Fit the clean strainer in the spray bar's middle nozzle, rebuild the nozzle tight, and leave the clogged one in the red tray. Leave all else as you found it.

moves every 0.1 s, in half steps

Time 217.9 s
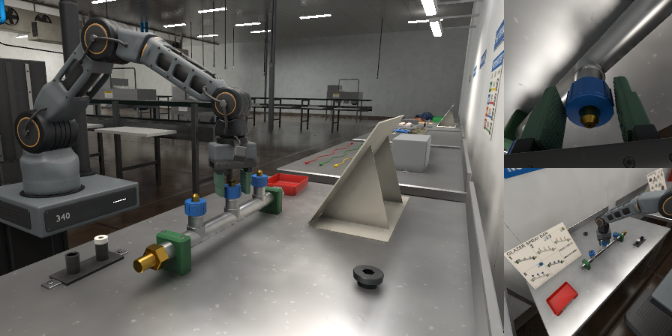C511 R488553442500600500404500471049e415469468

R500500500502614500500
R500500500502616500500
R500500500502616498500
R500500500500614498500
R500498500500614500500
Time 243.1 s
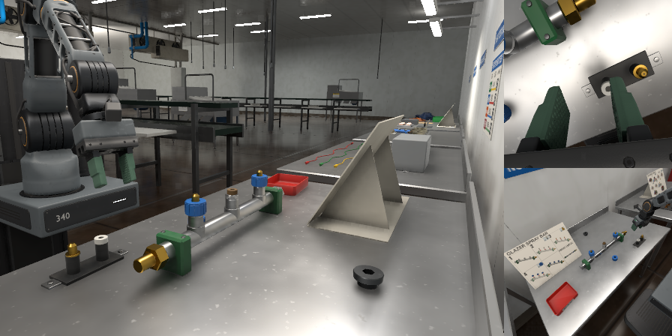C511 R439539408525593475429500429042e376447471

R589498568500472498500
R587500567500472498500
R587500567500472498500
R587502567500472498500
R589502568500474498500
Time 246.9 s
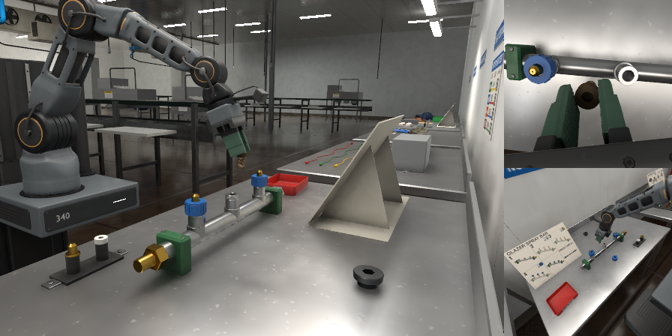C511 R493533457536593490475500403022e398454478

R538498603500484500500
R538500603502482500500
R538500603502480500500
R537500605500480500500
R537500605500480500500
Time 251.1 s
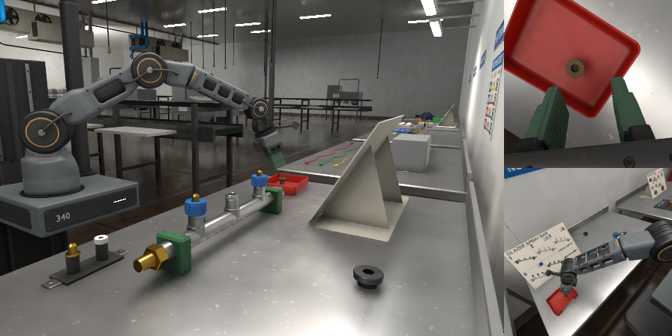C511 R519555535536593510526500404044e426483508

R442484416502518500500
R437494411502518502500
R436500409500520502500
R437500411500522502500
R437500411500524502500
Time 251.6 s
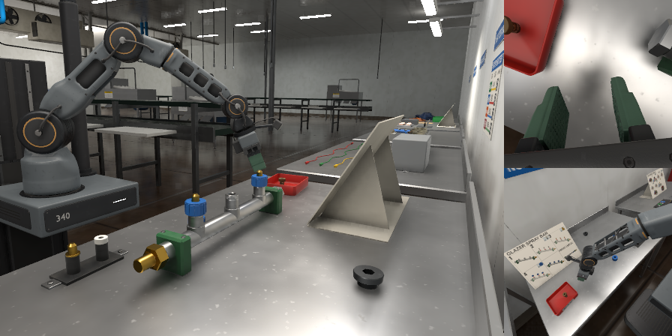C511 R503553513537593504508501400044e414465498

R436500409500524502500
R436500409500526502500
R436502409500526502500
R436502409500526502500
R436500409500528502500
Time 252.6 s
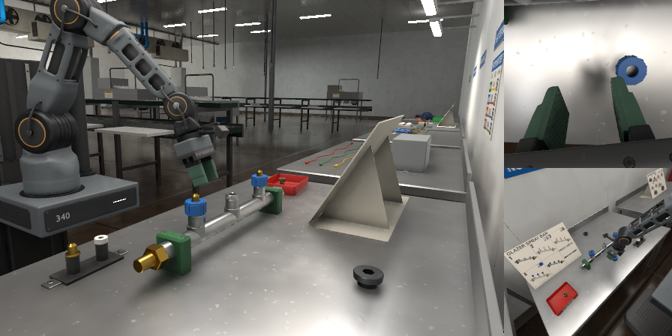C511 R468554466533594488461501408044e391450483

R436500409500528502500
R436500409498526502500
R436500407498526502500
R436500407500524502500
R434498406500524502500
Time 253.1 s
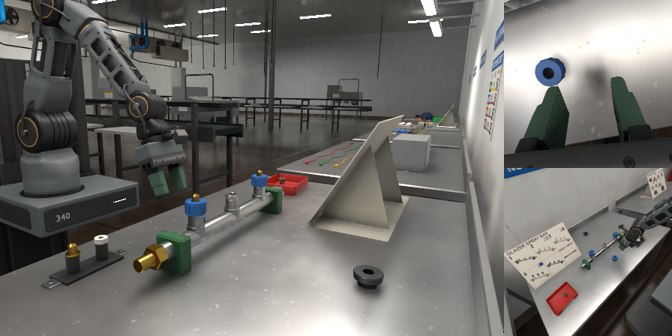C511 R451554443528594481441501419044e383448478

R434498406500524502500
R434500408500522502500
R434500406498520502500
R436502407498518502500
R439512411500516502500
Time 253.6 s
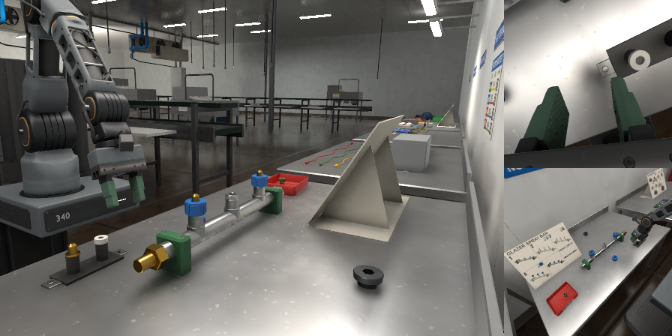C511 R434554420523594476428500431044e378448473

R446522421500514502500
R460528442498510500500
R474528463498506500500
R489518484500504502500
R497506493
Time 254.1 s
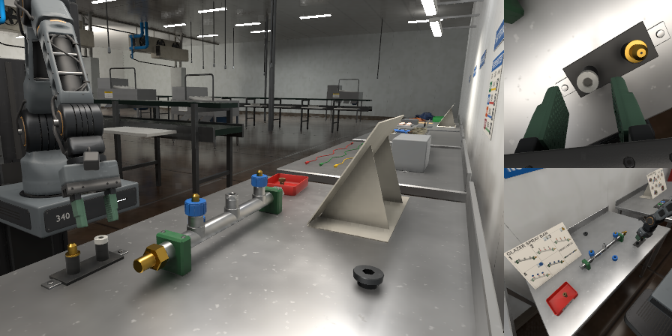C511 R426560409521594475423500436044e380450465

hold
hold
R503518496500500500490
R507532493
R507536493
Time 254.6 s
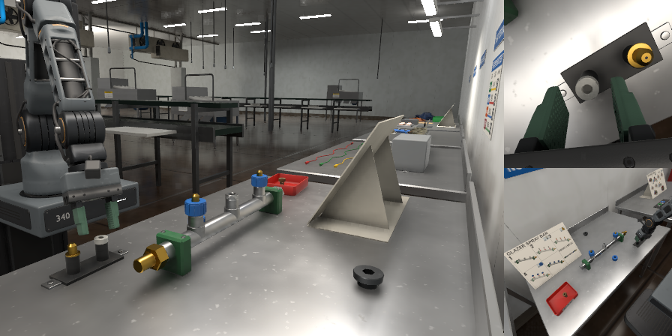C511 R427564408521594474423500436044e382451463

R505526495
R502514498
hold
hold
R500500500500500500466
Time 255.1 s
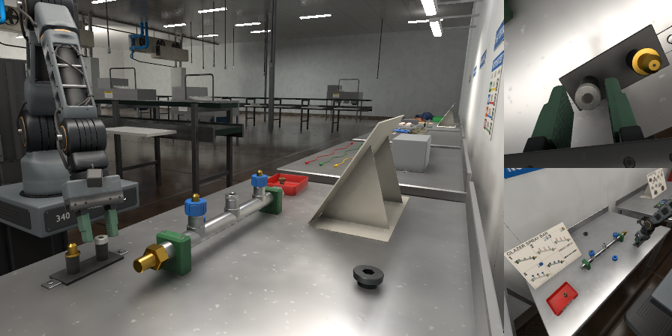C511 R428567408521594474423500436030e384453460

hold
R500502500
hold
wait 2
R500484500
R500464500
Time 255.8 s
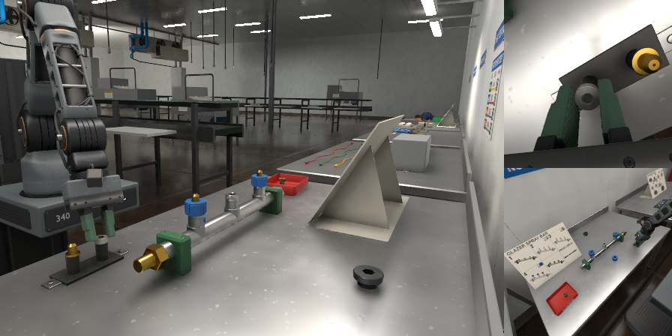C511 R428566408521594474423500436022e384452461

R500446500500498500500
R502438500500496500500
R511424506500492500500
R524412515500488500500
R544414527500484500500
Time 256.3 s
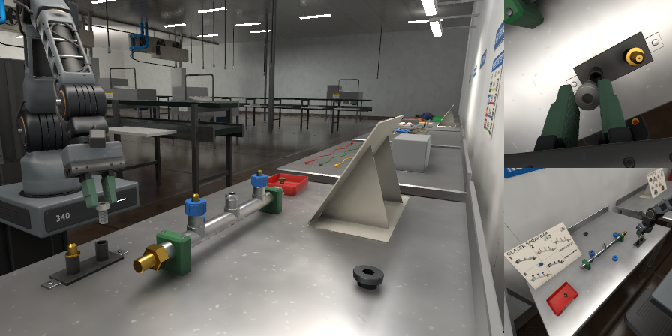C511 R430548409523594475427500432022e376448471

R562428536500482500500
R579450545500478500500
R590466551500476500500
R598484555500476498500
R599494557502476498500
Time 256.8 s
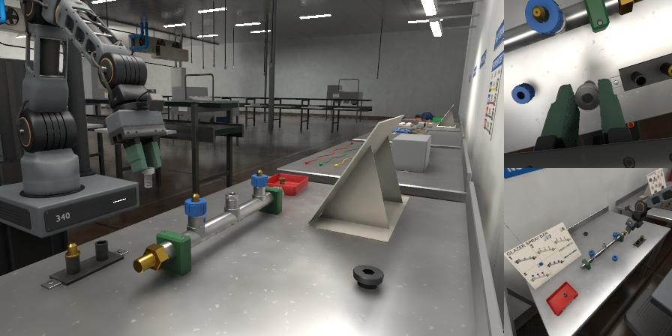C511 R450536421527594480441499419022e378447475

R601500560502474498500
R599502559500474500500
R599502557500476498500
R597504557500478498500
R590512551500482498500
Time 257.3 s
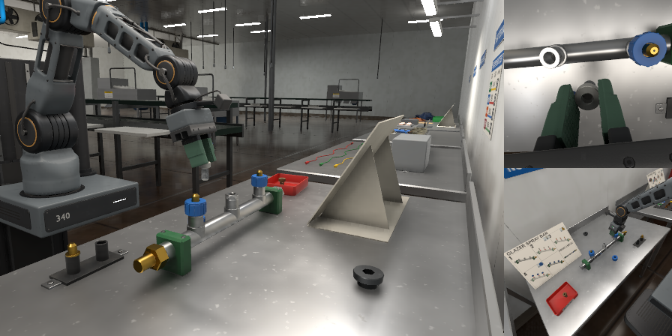C511 R476535436530594486460500409022e392452474

R577524545500486498500
R552534528500490498500
R526536513
R507524503500498500500
hold
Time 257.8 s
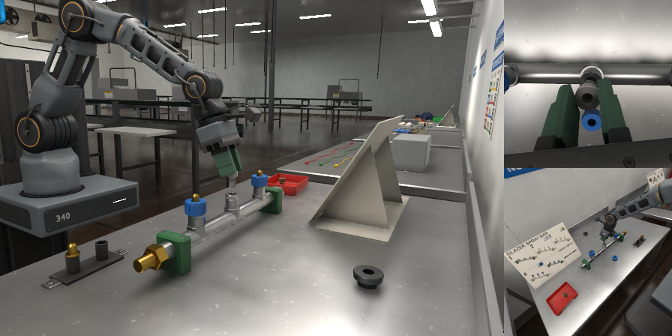C511 R488542442532594489467500406022e401456473

hold
hold
R498510498
R498520498
R498528498
R500528500
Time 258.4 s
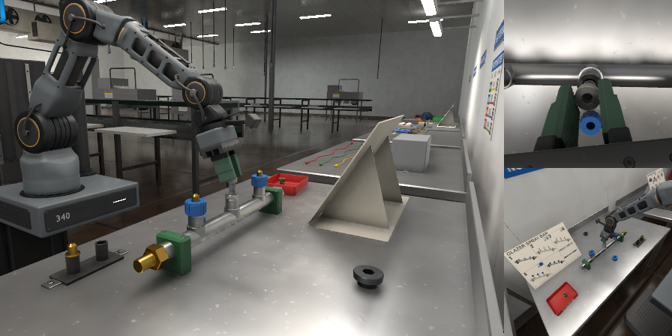C511 R487546442531594489467500406022e402457472

R500528500
R500526500
R500522500
R500518500
R500510500
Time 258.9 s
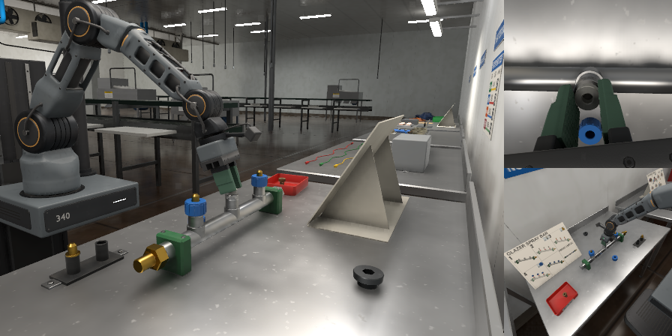C511 R487552442531594489467500406022e405459472

hold
hold
R500500500
hold
hold
hold
R500500500500500500512
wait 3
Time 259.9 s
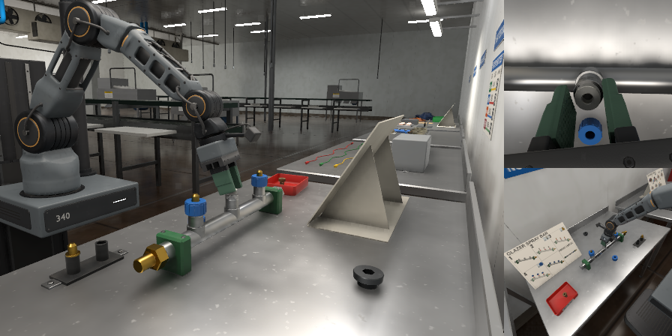C511 R487552442531594489467500406034e405459472

hold
hold
R500494500
R500478500
R493464495500502500500
R476460485500506500500
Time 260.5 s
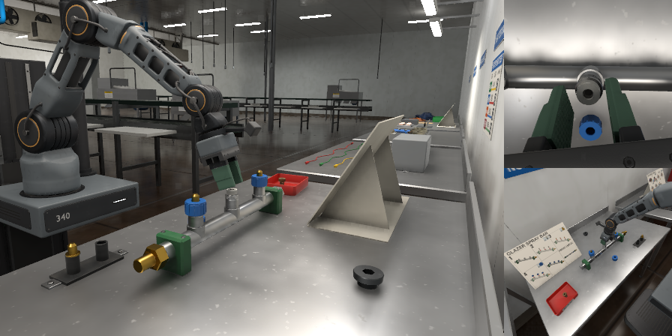C511 R487548442531594488466500406034e403458472

R457464470500510500500
R435478455500514500500
R419490444500520500500
R411498441500522500500
R411498441500524500500
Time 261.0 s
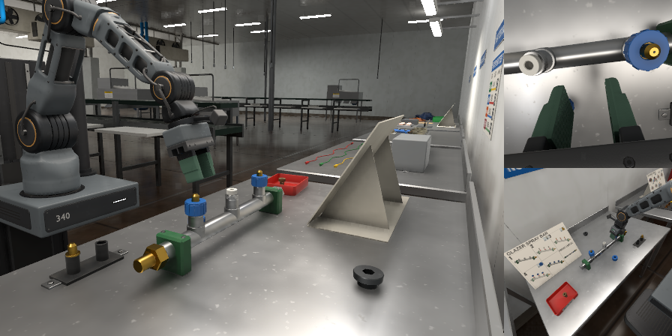C511 R470543430530594484453500412034e391452472

R412500439500526500500
R410500438500528500500
R410502438500530502500
R410502438500530502500
R410506438500528500500
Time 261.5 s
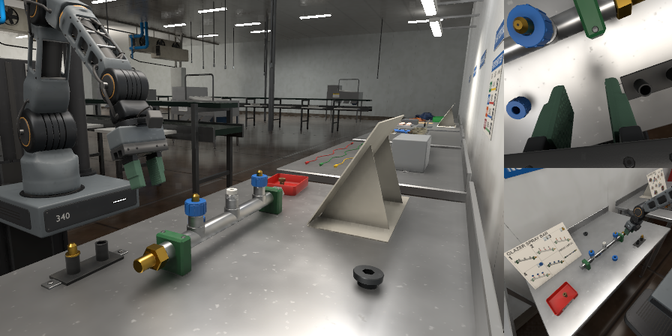C511 R447543415525594477433500426034e381448471

R411516441500526500500
R413528441500524502500
R420542446500522502500
R430554452498520500500
R444556461498516500500
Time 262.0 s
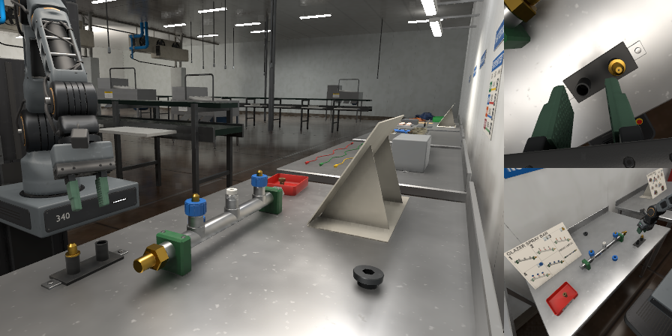C511 R425551401520594473419501441034e377449466

R462548473500510502500
R476532485500506502500
R489516494
hold
hold
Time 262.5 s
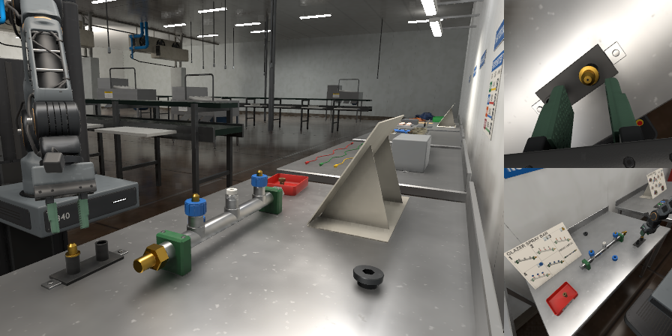C511 R420558397518594471416500446034e379451461

hold
R503516494500500500491
R506534489
R507540487
R506530489
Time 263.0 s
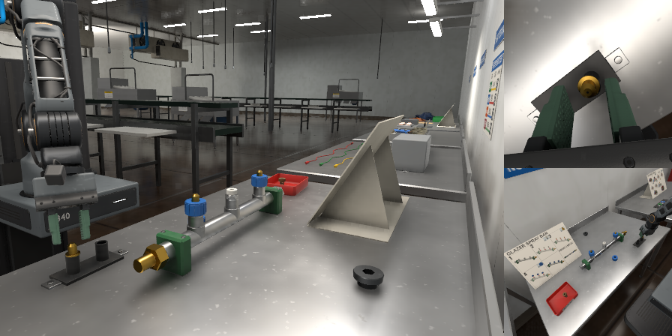C511 R421564395518594471416500446030e382453457

R503516494
hold
hold
R500498500500502500475
R500500500
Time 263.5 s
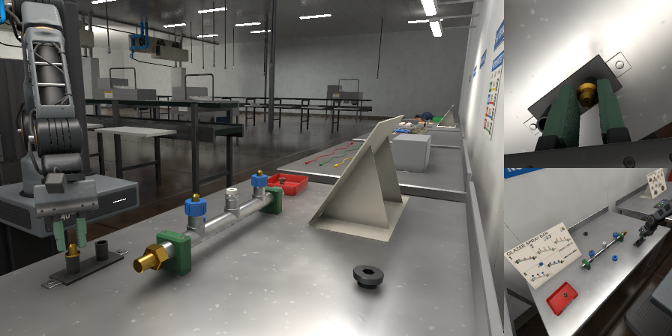C511 R421566395518594471416500446016e383454455

R500500500500500500500
hold
hold
hold
R500480500500498500500
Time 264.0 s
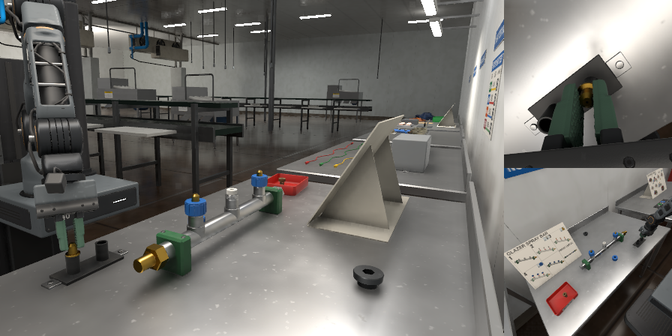C511 R421566395518594471416500446014e383454455

R502456502500496500500
R509426508500492500500
R520410514500488500500
R540408528500484500500
R557420541500480500500
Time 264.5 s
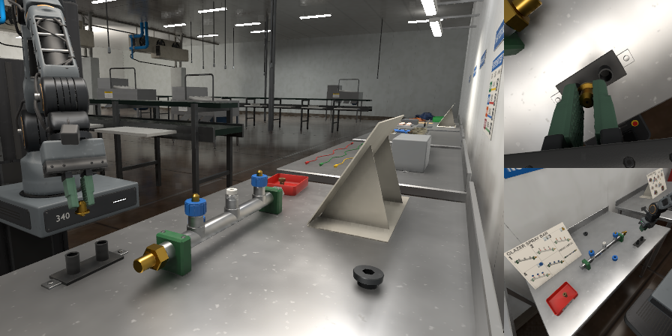C511 R427546399521594473422500438014e377449466

R574438552500478500500
R584458561500476500500
R594476564502474500500
R597490567502472500500
R597498569500472498500
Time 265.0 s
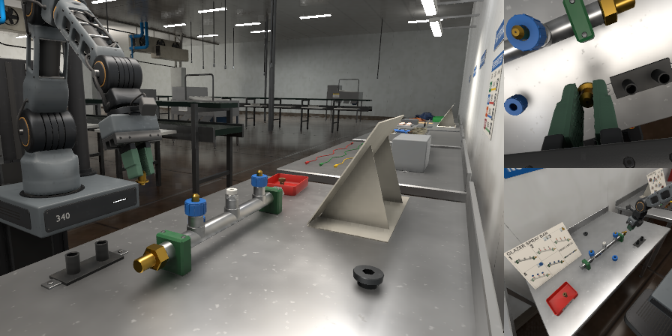C511 R449537415526594479438499422014e379448472

R595500571500472498500
R597500569500474498500
R597502569502474500500
R597504569502476500500
R593504568500478498500
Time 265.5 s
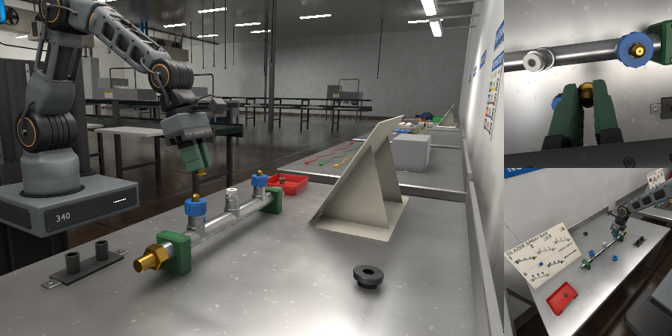C511 R474537432530594485457500410014e390451472

R586512563500480498500
R575524555500484498500
R550534536500490498500
R525536517500494498500
R507524503
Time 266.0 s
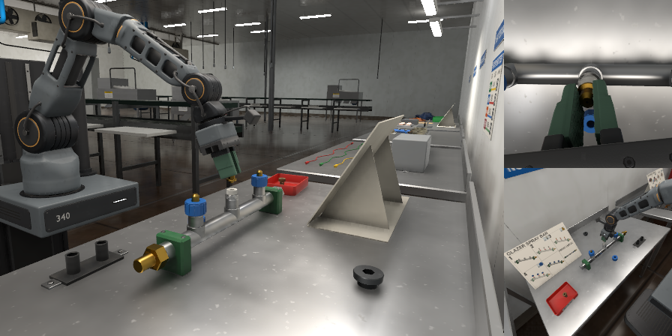C511 R487544442532594489467500406014e401456473

R502512500
R500502500
hold
R500502500
R500510500
R500518500
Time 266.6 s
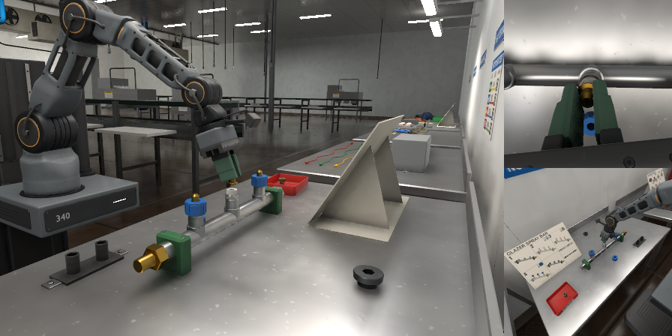C511 R488545442533594489467500406014e402457473

R500520500
R500518500
R500512500
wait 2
R500500500
hold
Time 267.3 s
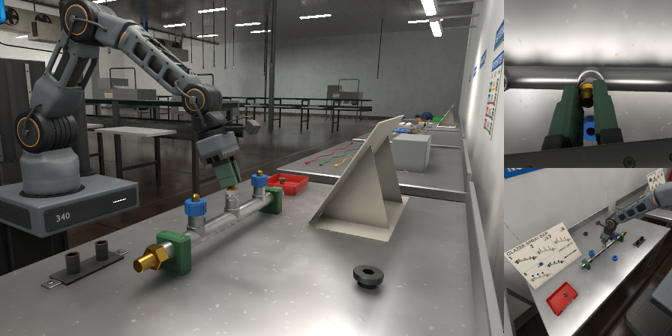C511 R488548442533594489467500406014e403458472

hold
hold
R500500500500500500512
hold
hold
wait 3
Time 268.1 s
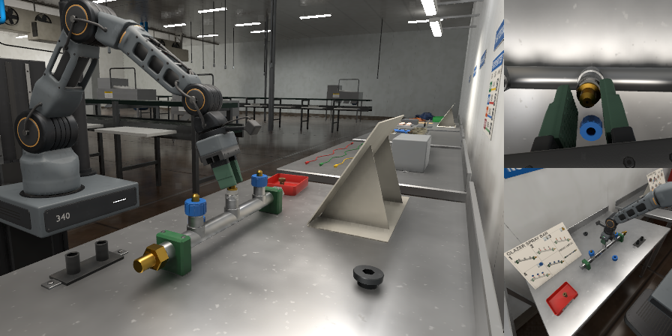C511 R488549442533594489467500406026e403458472

R500494500
R500482500
R493470503500500502540
R484468509501500504500
R470476517503500507500
